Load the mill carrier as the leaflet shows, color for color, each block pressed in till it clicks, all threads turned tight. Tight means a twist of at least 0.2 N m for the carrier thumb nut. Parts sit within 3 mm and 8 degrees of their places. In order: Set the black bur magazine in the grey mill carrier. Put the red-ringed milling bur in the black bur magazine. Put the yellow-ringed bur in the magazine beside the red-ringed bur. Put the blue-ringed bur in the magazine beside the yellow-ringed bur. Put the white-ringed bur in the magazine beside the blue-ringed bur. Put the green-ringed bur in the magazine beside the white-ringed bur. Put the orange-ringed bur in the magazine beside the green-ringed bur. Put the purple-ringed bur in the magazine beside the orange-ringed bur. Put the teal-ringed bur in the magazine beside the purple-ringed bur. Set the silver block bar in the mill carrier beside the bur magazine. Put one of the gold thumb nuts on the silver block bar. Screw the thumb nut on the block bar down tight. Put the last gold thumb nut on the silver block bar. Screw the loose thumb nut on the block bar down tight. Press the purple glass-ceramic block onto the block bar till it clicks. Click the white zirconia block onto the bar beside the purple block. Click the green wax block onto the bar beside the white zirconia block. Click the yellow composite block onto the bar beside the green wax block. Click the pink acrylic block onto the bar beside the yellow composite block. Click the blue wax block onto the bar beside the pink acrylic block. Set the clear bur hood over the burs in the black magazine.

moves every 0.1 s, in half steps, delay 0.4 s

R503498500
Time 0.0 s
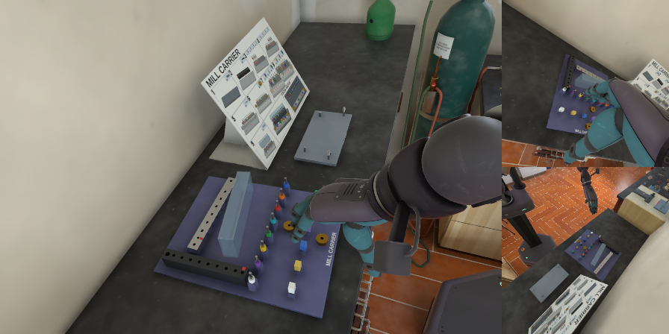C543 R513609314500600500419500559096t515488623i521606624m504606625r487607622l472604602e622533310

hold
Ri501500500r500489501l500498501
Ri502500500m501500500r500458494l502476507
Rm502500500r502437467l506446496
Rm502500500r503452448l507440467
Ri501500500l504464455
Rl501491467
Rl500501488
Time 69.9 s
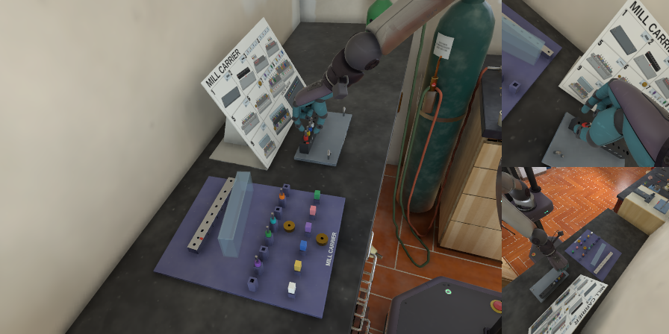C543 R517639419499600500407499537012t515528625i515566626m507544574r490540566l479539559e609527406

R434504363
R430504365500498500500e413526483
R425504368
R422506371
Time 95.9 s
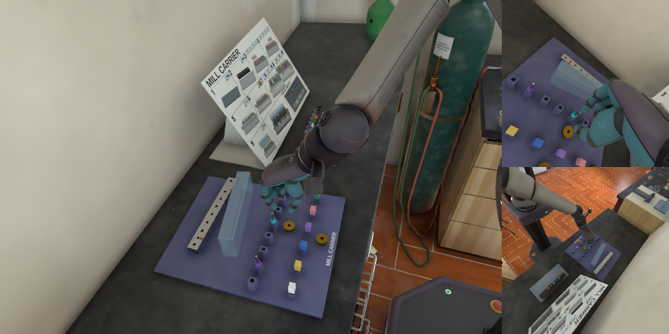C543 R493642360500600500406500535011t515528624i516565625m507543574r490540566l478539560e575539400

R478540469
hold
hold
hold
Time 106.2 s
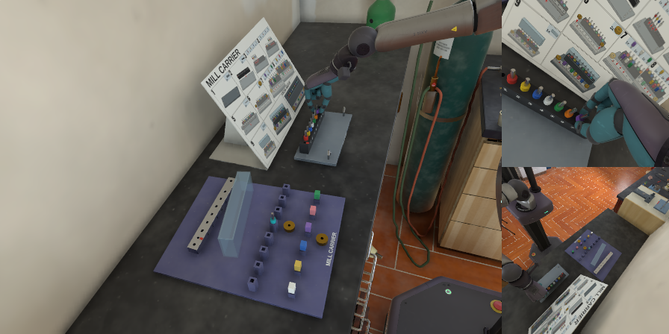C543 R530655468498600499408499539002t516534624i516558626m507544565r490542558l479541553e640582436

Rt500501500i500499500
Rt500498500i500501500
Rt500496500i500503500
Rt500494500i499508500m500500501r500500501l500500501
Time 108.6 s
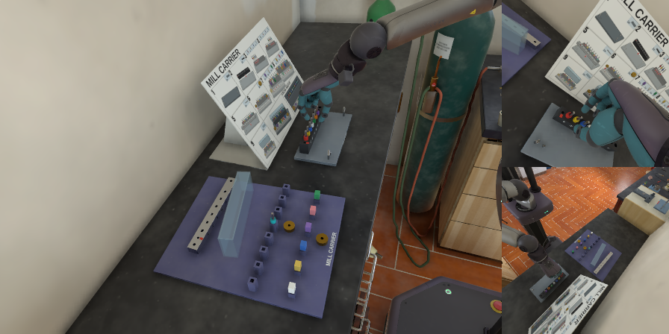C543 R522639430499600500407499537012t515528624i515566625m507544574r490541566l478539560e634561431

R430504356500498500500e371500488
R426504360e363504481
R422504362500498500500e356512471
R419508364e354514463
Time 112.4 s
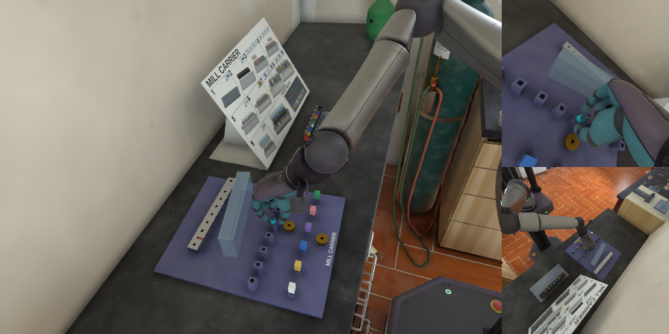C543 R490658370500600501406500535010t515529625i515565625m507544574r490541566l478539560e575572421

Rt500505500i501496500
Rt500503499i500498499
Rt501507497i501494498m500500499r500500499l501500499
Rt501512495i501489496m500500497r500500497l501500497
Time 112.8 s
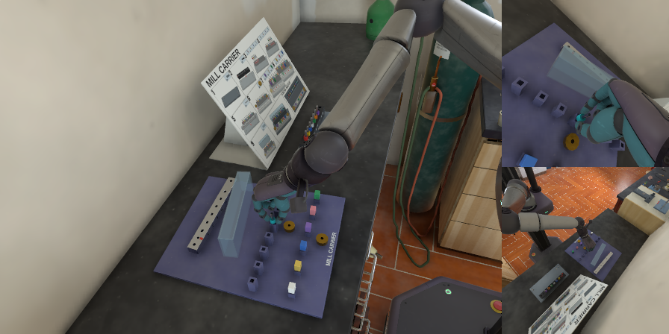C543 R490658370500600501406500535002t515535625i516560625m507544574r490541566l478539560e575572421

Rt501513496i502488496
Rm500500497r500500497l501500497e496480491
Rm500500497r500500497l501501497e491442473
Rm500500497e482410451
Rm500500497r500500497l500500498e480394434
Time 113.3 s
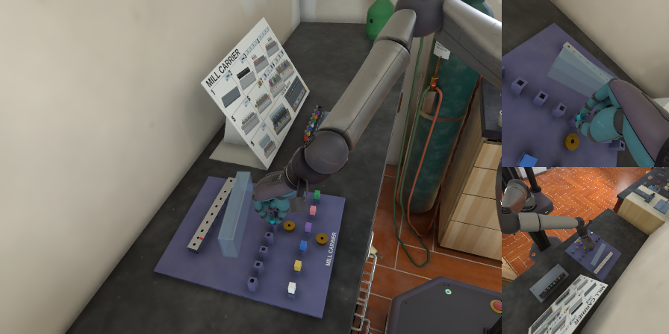C543 R490658370500600501406500535000t515536624i516559625m507544572r490540564l479539558e575572421

Rm500500497l500500498e479392421
Rm500500497r500501497l500500498e477398413
Re479406408
Rm500500497l500501499e479414403
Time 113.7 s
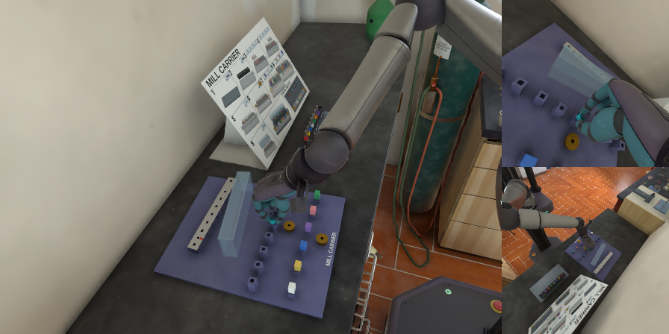C543 R490658370500600501406500534000t515537624i516559625m507544568r490540560l479540554e572561415

Rm500501498r499501499e479424401
Re479434401
Re481444400
Rt502511496m500500499r500501499l500501499e481452400
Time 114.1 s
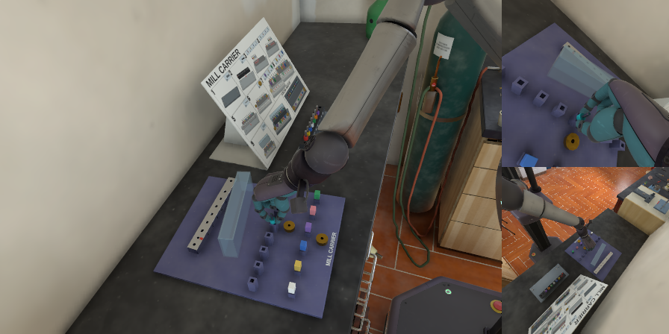C543 R490658370500600501406500534000t515537624i516559625m507544565r490541557l479540552e569546402

Re482460402
Re483466403
Re485474407
Re486480409
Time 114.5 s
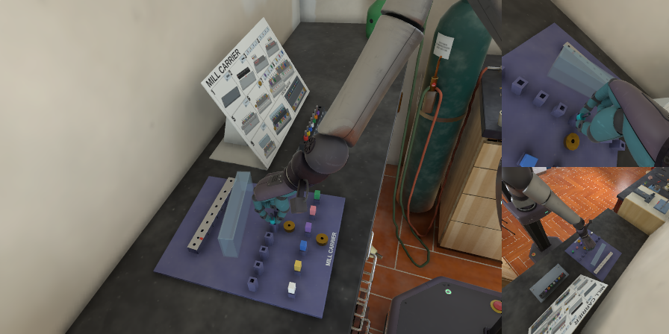C543 R490658370500600501406500535000t515537624i516559625m507545563r490542557l478541552e566536387

Re488486414
Re489490420
Re490494427
Re490496436
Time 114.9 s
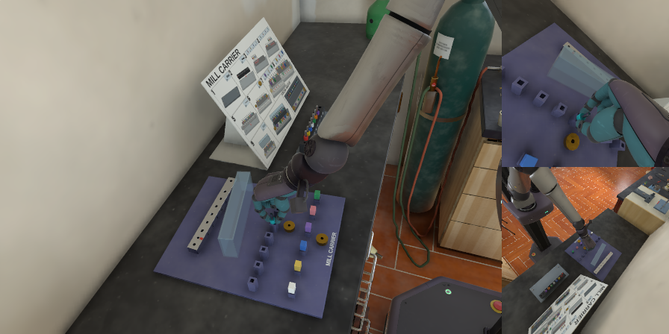C543 R490658370500600501406500535000t515536624i516559625m507545562r490543556l478542551e564532372

Re491500442
R503488501e500494446
R503468501e513484446
R504444503e529472445
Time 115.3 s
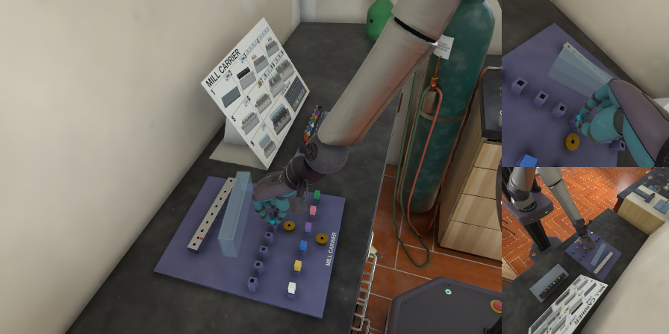C543 R490658370500600501406500535000t515536624i516559625m507545562r490543556l478542551e562530361

R505426506e539464440
R514420529e548460462
R527422563498500501500e555458506
R540434598e557460556
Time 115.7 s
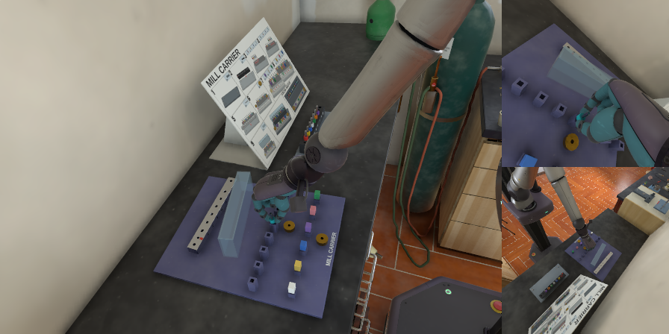C543 R490656369500600501406500535000t515536624i516559625m507545562r490543556l478542551e564528353

R553450623498502501500e560466593
R559462636e560474611
R561468640e563482614
R562470641
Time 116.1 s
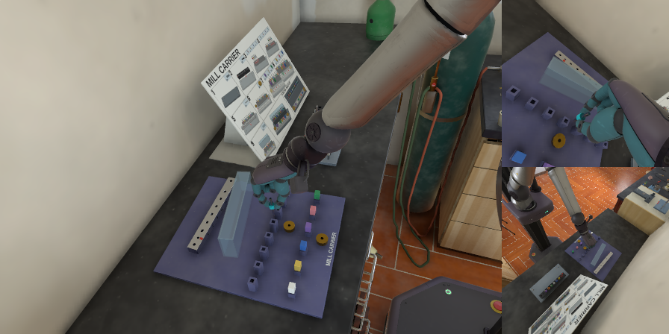C543 R492644374500600501406499535000t515537624i516559625m507545562r490543556l478542551e572522352

R562472641500502500500
R560472642
R560472642
R560472642501502502500
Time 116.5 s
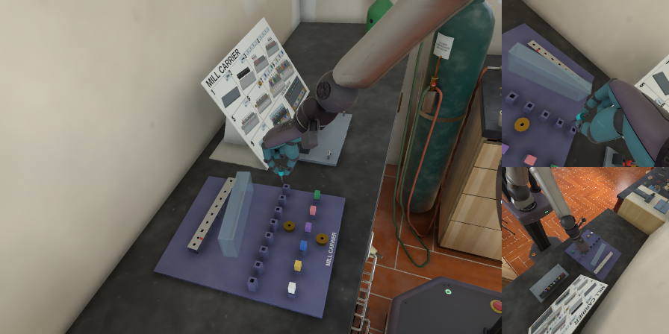C543 R500638395499600500406499535000t515537624i516559625m507545562r490543556l478542551e581518369

R562472641
R562472641499502503500
R562472641
R562478641
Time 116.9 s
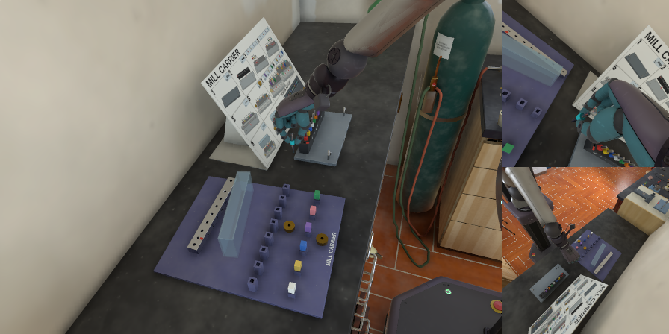C543 R509634416500600500407500536000t515537624i516559625m507545562r490543556l478542551e590518381

R562484641500502500500e523522555
R562496641e517530561
R560514638501502502500e515542571
R555542627501502502500
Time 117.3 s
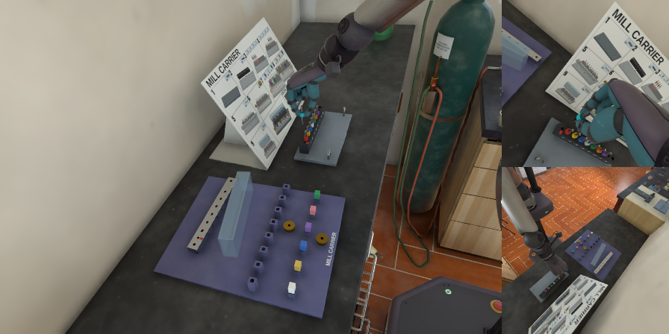C543 R518630438499600500407499537000t515537624i516559625m507545562r490543556l478542551e597520391

R546574606
R534590577501502502500
R521592547
R511572521
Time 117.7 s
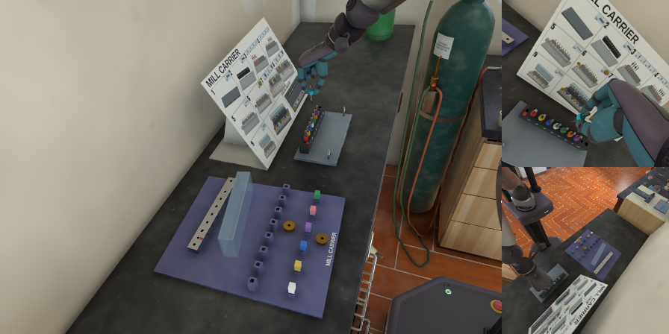C543 R527630460498600500407499538000t515537624i516559625m507545562r490543556l478542551e600525401

hold
R504520500
hold
Rt503511497
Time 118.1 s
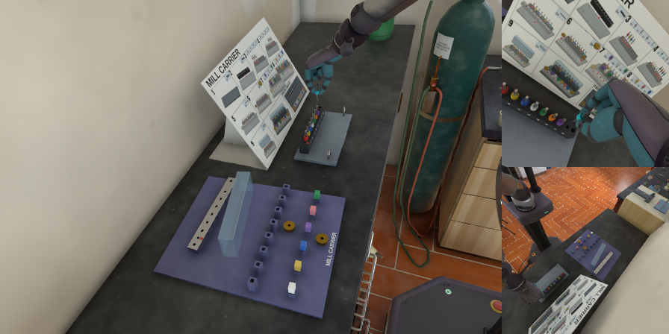C543 R532643472498600500408498538000t515537624i516559625m507545562r490543556l478542551e602535413

hold
hold
hold
R501498497
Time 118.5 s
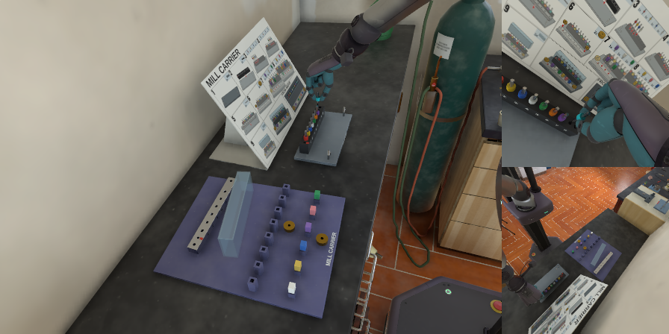C543 R533647473498600500408498539000t516537624i516559625m507545562r490543556l478542551e602537414

R500498496
Rt500511496
hold
hold
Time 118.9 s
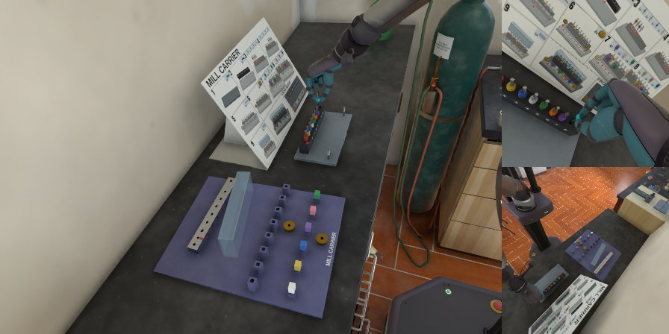C543 R533647473498600500408498539000t517536624i516559625m507545562r490543556l478542551e602537415

hold
R502500499
R504502500499500498500
R507504501
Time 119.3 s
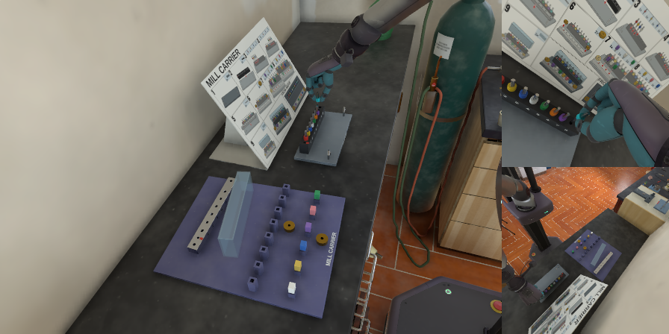C543 R532647472498600500408498539000t517537624i516559625m507545562r490543556l478542551e602537414

R504506500
R504506498
R502504499
R502504499
hold
R501504497
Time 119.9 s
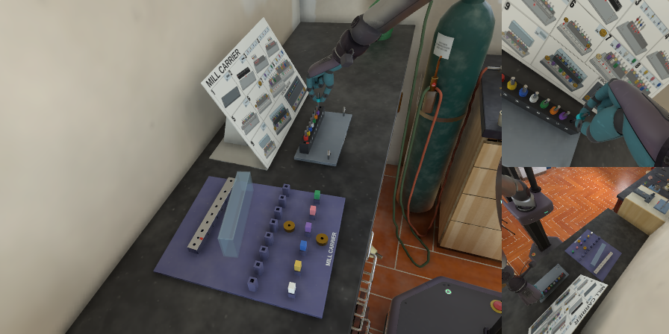C543 R533648473498600500408499539000t517537624i516559625m507545562r490543556l478542551e602537415

R501506497
R501510497
R501514497
R502514499
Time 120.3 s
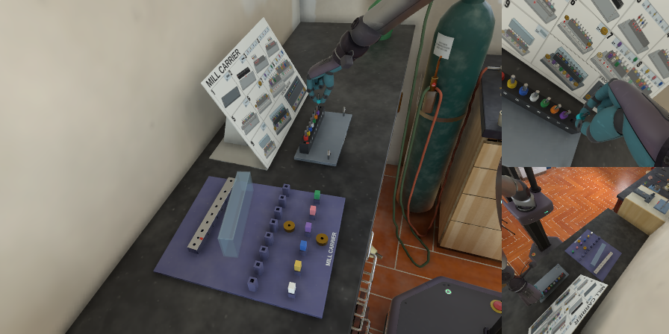C543 R533649473498600500408499539000t517537624i516559625m507545562r490543556l478542551e602538415

R502514499
R502514499
R502514499
R502514499
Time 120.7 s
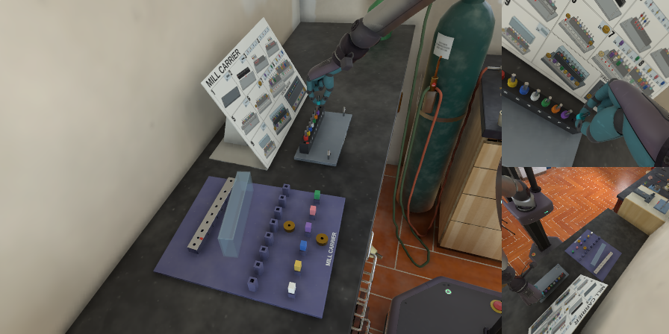C543 R533651473498600500408499539000t517537624i516559625m507545562r490543556l478542551e602539416

R502514499
R501512497t500511497i502488496
hold
hold
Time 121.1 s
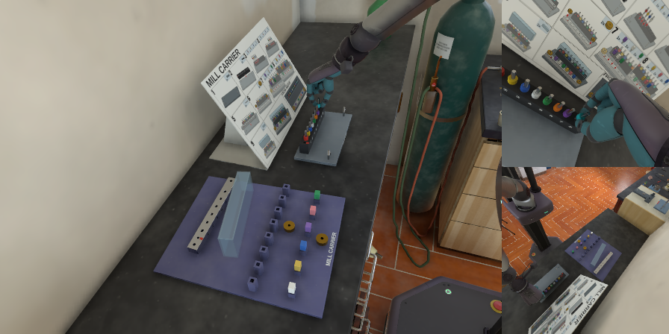C543 R533653473499600500408499539000t517537624i516559625m507545562r490543556l478542551e602540418

hold
hold
Rt500506498i501494498
Rt501500500i500499500
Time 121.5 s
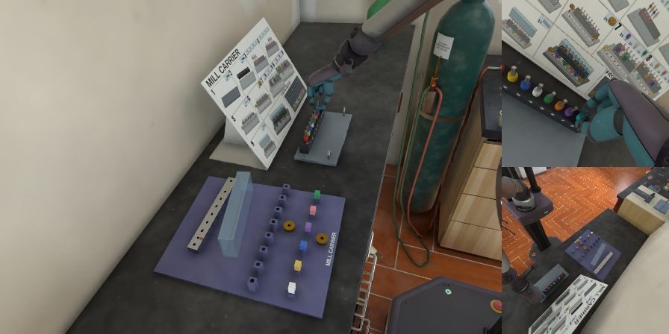C543 R533655473498600500408499539001t516536624i516559625m507545562r490543556l478542551e602542419

Rt500498500i500502500
Rt500496500i500504500
Rt499493500i499507500m500500502r500499502l500499501
Ri499505500m500499507r500497503l501497503
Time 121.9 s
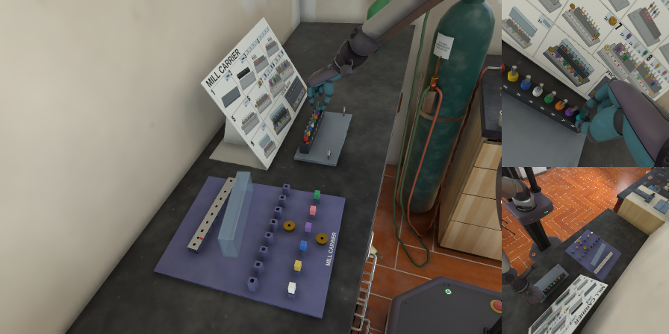C543 R533655473498600500408499539002t516535625i516559625m507545562r490543556l478542551e602542419

Ri499502500m500499508r500498506l501498505
Rr500499504
R500490496m499501503r500500503l500500502
R498474492m499500502r500500502l500500502
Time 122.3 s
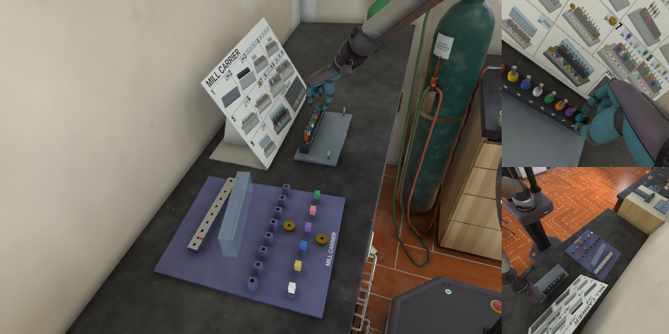C543 R533655473498600500408499539011t515529625i516566625m507544565r490541558l478540552e602542419

R495460485m500500502r500500502
R489454474m500500502r500500502l501500502
R488460472m500500502r500500502
Rr500500502l500500502
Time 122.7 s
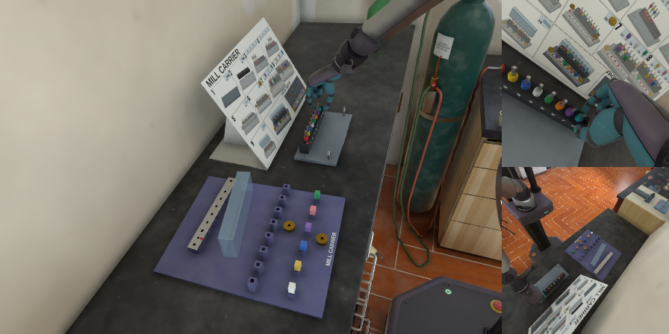C543 R533654472498600500408499539012t515528625i515566625m506544571r490540563l478539556e602541418

R496486488m500500501
Rl500500501
hold
hold
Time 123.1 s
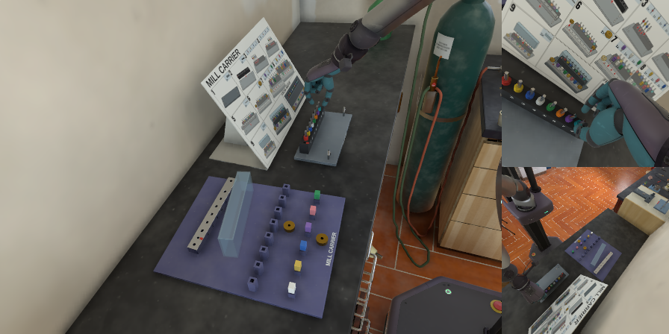C543 R531648469498600500408499539012t515527625i515566625m506544574r490540565l479539559e601536414

hold
Rt500496500i500506501m500500504
Rt500484502i501516503m499505523
Rt500471501i504529501m497528544
Rt500468498i505531497m498548543
Rt500477496i506522496m501553524
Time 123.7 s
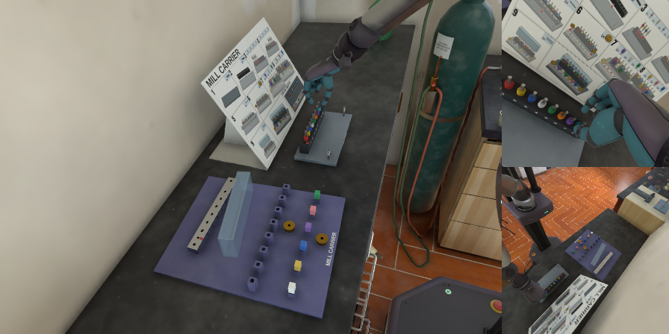C543 R531648469498600500408499539014t515527625i515567626m506543575r490540566l479539560e601536413

Ri505511498m503535506
Rm502517499
Rm501506499
hold
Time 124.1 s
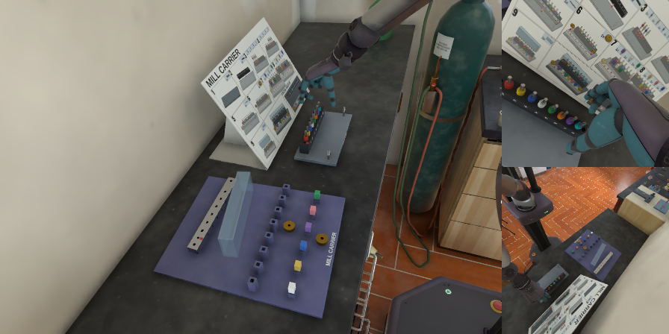C543 R531648469498600500408499539088t515492624i521602625m504589626r490540566l479539560e601536413

hold
hold
hold
hold
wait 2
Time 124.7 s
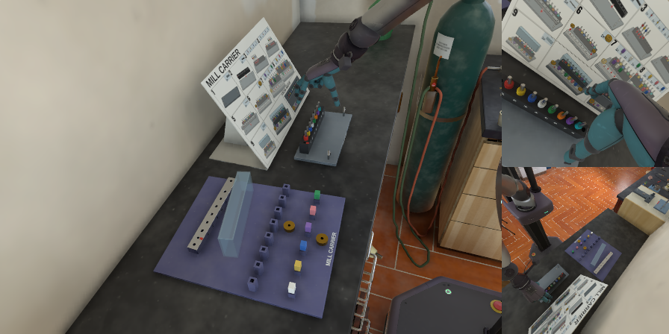C543 R531648469498600500408499539096t515488623i524604625m506606625r490540566l479539560e601536413

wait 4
R493480486t500510501i500494500m500494500
R482464469t500516501i500488500m500487500
R461458435t500515501i500488500m500487500
R444464405t500513500i500488500m500488500
R428476382t500514500i500487500m500488500
R422486371t500513500i500488500m500488500
R418492367t500512500i500488500m500488500
R416496368t500509500i500490500m500488500
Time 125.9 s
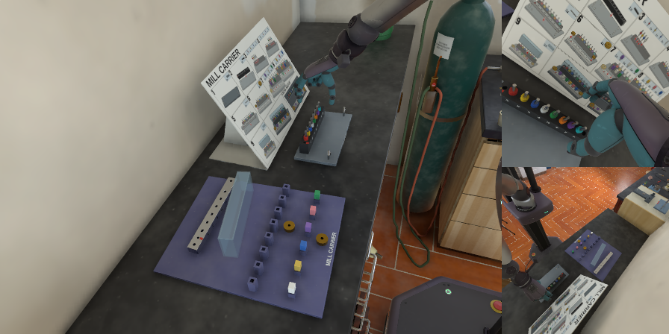C543 R528643464498600500408499539073t515504624i523591625m506593625r490540566l479539560e599531408

R412496369t500502500i500495500m500495500
R410496373t500502500i500497500m500495500
R404496376m500499500
R402496379t501507498i500496499m500496499r500501498l500501498
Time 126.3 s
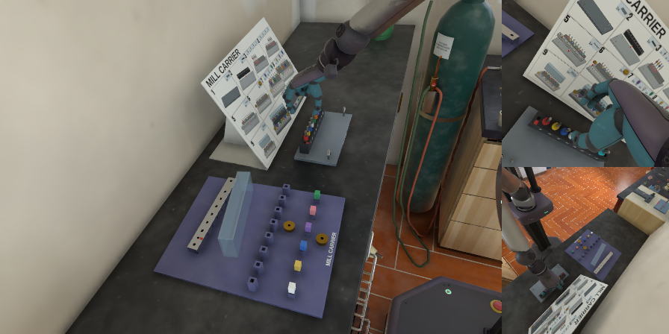C543 R515641444498600500408499539041t515520624i523575625m506577625r490540566l479539560e591526398

R397496384t500502500i500499500m500499500r500501500l501500500
R394496385502500499500t500505499i500497499m500497499r500500499l500500499
R391496389t500497501i500501501m500500501r500500501l500500501
R387494391
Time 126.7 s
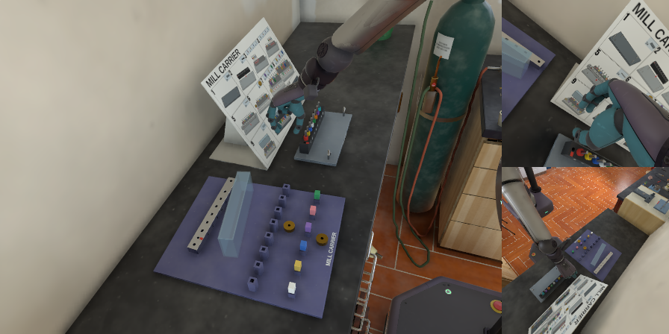C543 R501641425499600499408499539033t515523624i523570625m506571625r490540566l479539559e579525385

R386496394r500500501e418550367
R383498395500498500500
R384506397
R386518401
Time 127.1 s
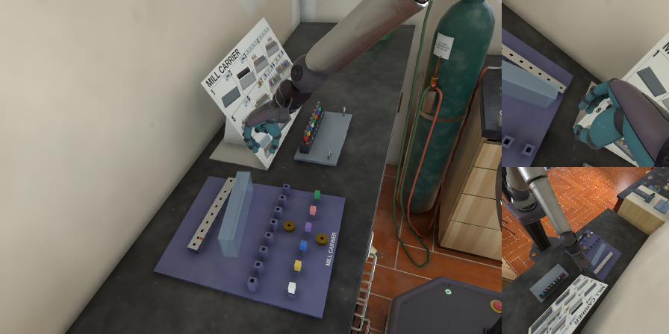C543 R485641408499600500408499539029t515526624i523569625m506570625r490541565l478539559e565528366

R396544409
R409566420
R436580443
R462578465500500500500
